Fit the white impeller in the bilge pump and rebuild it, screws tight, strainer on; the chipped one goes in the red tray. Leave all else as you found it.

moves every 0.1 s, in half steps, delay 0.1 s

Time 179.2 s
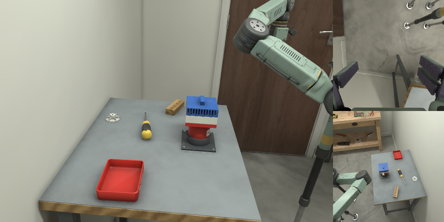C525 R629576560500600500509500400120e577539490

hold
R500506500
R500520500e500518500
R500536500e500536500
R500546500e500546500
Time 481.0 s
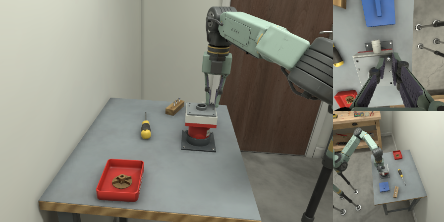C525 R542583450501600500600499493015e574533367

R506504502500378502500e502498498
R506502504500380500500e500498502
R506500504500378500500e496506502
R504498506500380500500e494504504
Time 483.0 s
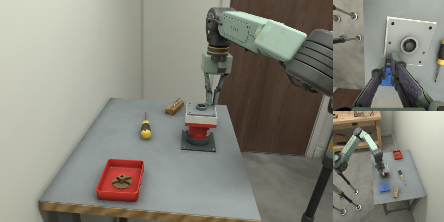C525 R543584454500600500400500502008e572532369

R504500496500620498500
R504500496500622498500
R504500496502620500500e494524496
R502500494502622500500e500514494
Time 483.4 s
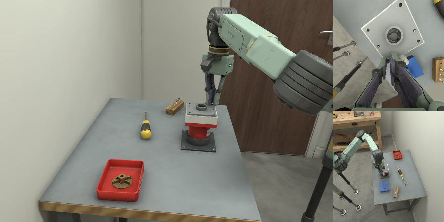C525 R544584453500600499437501578008e568541368

R500500494500622500500e502504496
R500500494500624500500e506494496
R498500494500622500500e502502496
R498500494500622498500e502500498
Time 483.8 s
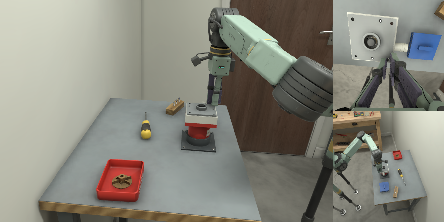C525 R544584452500600500522500598008e569542367

R496500496500622498500e500504498
R496500496500620500500e502498498
R494500498500622500500e502498498
R494500498500622500500e500500500
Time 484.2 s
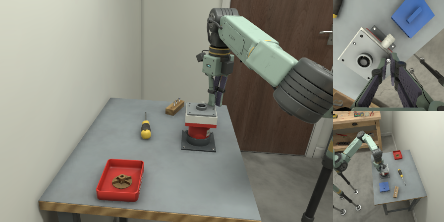C525 R543584451500600500590500544008e569542367

R494500500502622500500e500500502
R494500502502622498500e496504502
R494500502500622498500e498496504
R496500504500620500500e498498504
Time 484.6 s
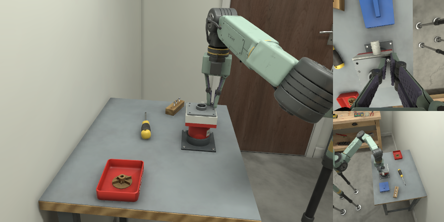C525 R542584451501600500590499456008e569542367

R498500504500620500500e498498504
R498500506500622500500e494504504
R500500506502622500500e496502504
R500500506502622498500e500496502
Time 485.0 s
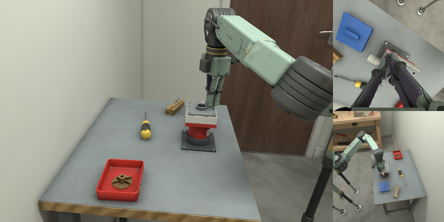C525 R541584452500600500522499402008e568542368

R502502506500620498500e496502504
R502500504500622500500e496502504
R504500504500622500500e496506502
R504502504500612500507
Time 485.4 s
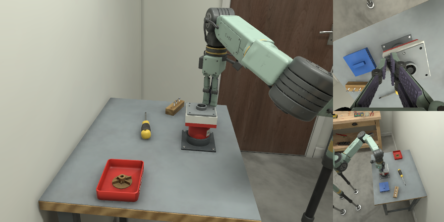C525 R542584453500600500437500422008e567543369

R502500502500570500500
R500500500500526500500
hold
R500502500500492498500
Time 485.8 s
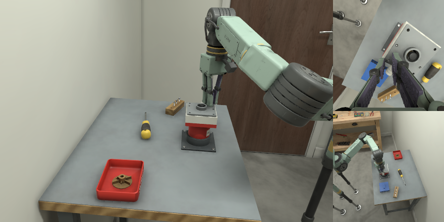C525 R542584453500600499411500455015e565546370

R498500500500450500500
R496500498500404500500e520456494
R496498494500382500500
R496498494500378500500
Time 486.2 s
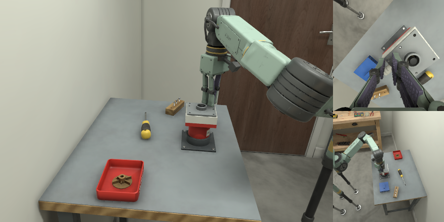C525 R541584453501600499441500419015e569538369

R498498494500380500500e522464496
R498496492500378502500e516480494
R502496494500380502500e506498494
R502498494500378500500e508494494
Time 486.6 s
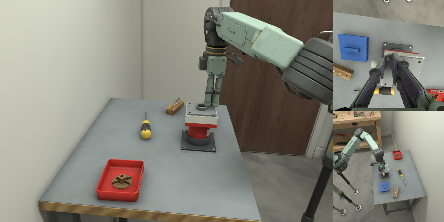C525 R541584452500600500526500403015e572533368

R504502494500380500500e506498496
R504500496500378500500e502504496
R506500498500380500500e504498496
R506500498498378500500e502498498
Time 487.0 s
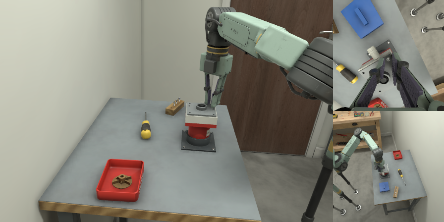C525 R542584451501600500592500460015e573533367

R508502500498378500500e504496498
R506504502500378502500e502500498
R506502502500380502500e502498498
R506500504500378500500e502494502
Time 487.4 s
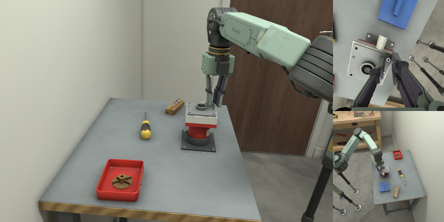C525 R543584451500600500589500547015e574532366

R504500504500380500500e498500502
R502500504500380500500e494506504
R502500506500378500500e494504504
R500500508500376500500e494502506
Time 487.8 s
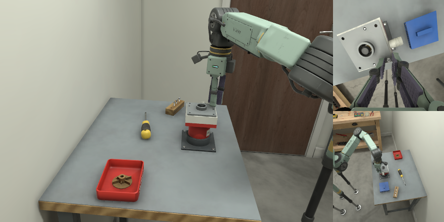C525 R544584452500600500531500595015e573533367

R500500508500380500500e492506506
R498502506498380500500e492504506
R496500504498378500500e494502506
R494500504500380500500e496502504
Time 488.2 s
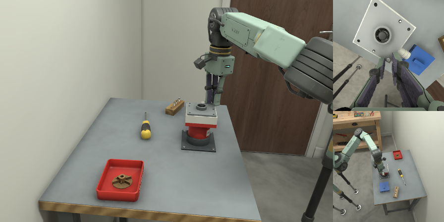C525 R544584453501600500435501576015e572533368

R494500504500378502500e500494504
R494502502500386502492
R496500502500430500500
R500500500500472500500
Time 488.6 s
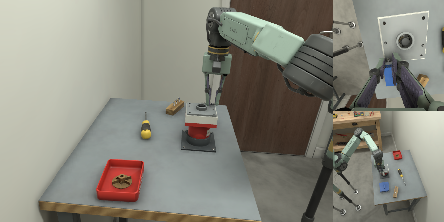C525 R543584454500600500401500511015e572531369

hold
hold
hold
R500500498500500500497
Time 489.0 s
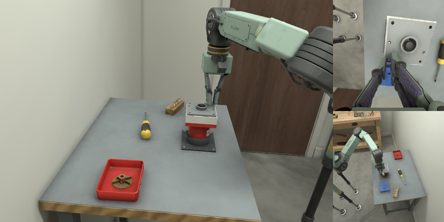C525 R543584454500600500400500499008e573529369

hold
hold
hold
hold
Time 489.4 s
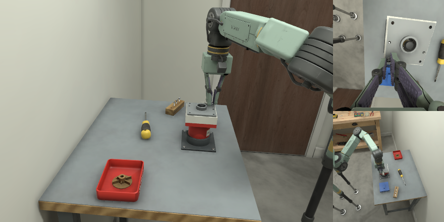C525 R543584454500600500400500498008e574529369

R502500498500550498500
R504500498500600498500e476550496
R506500496500620500500
R504500494500622500500
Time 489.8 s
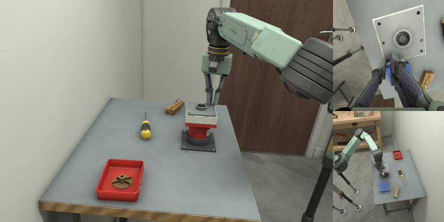C525 R544584454500600500416500554008e570537368

R504500494500620500500e484540496
R502500492500622500500e492526496
R500500492500620498500e502506494
R498500492500622498500e504504492
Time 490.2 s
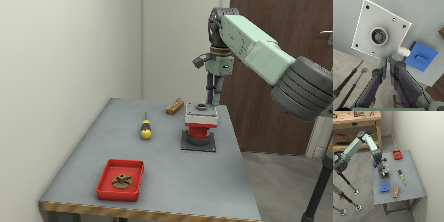C525 R544584453500600500478500598008e568542368

R498502492500620500500e506496494
R496502492500622500500e504500494
R494502494500620500500e502502496
R494502494500624500500e504498498
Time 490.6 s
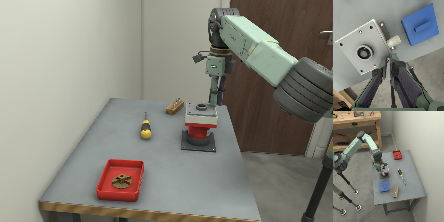C525 R544584451500600500570500571008e569543367

R492502496500622500500e500502500
R492502498500622498500e500498500
R492502500500620498500e502492500
R492502500500620500500e500496502
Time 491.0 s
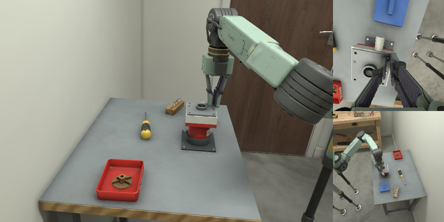C525 R543584451501600500600499501008e569543367

R492502502500624500500e500494502
R494502504500620500500e496504502
R494502506500622500500e496500504
R496502506500622500500e494504506
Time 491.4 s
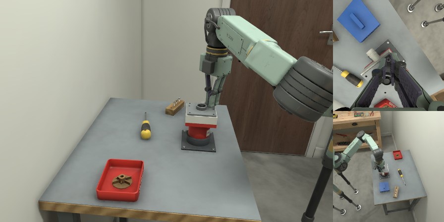C525 R541584451500600500563499422008e569542367

R498502506500622500500e498496504
R500502506500624498500e494504506
R500502506500622498500e498498502
R502502506502622500500
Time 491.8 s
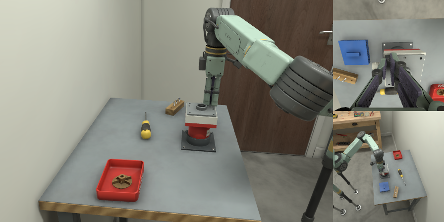C525 R541584453501600499477500403008e567542369

R504502504502620500500e486532504
R504502504500614500507e494510504
R502502502500572500500e504488500
hold
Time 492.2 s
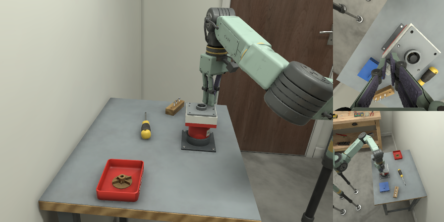C525 R542584454500600500412500453015e566544369

hold
R500502500500492500500
R500502498500450500500
R498500496500404500500
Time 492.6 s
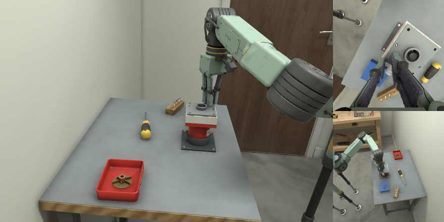C525 R542584454500600500418500443015e567542369

R496500494500380500500
R496500494500376500500
R498498494500380500500e516474496
R500496494500378500500e512484496
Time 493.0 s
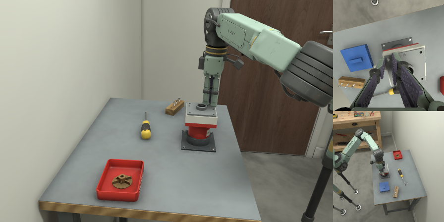C525 R541584452500600500481500402015e571535368

R502496494500378500500e508494496
R502498494500380500500e500508494
R504500496500380500500e502504494
R504500496500378500500e504500496
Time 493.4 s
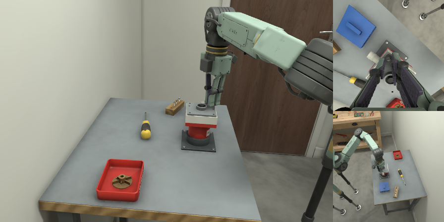C525 R541584451501600500564500424015e572534367

R506500496498376502500e506496496
R506500498498380500500e506492498
R506502500500380500500e502498498
R506504502500380500500e504494498
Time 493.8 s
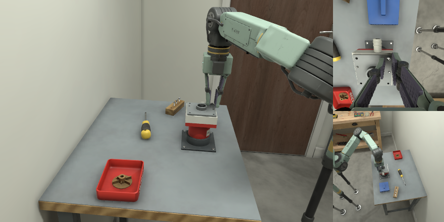C525 R543584451501600500600499504015e573533367

R506504502500380500500e502498500
R506500504500380502500e498504500
R504500504498380500500e498500502
R504500506500378500500e496502504
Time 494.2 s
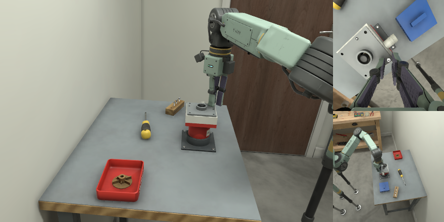C525 R544584451500600500551500586015e574532367

R502500506500378500500e492510504
R500500506500378500500e492506506
R498500506498380500500e494500506
R498500506498380500500e496498506
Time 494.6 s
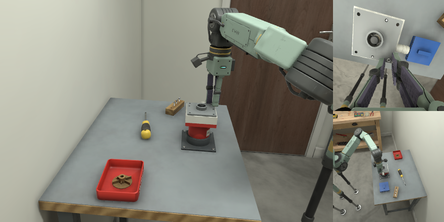C525 R544584453501600500464500593015e572533368

R496500506500380502500e498496506
R494500504500378502500e496502504
R494500504500380500500e504486504
R494502502500386500493
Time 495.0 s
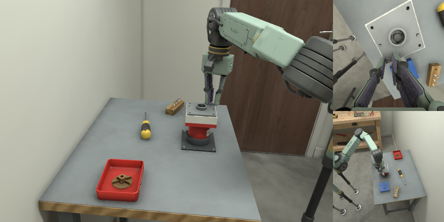C525 R543584454500600500408500540015e572533368

R498500500500430500500
R500500500500474500500
hold
hold
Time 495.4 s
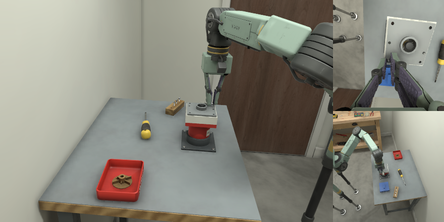C525 R543584454501600500400501498009e574527369

hold
R502502500500550500497e486528496
R504502498500600500500
R506502498500622500500
